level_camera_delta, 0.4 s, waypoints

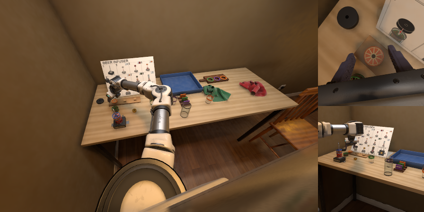R -373 600 611, -46 85 24, 46 0 89, 70. Camera 661, 0 75 66, 100 0 0

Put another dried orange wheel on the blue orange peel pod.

R501531503500500500475
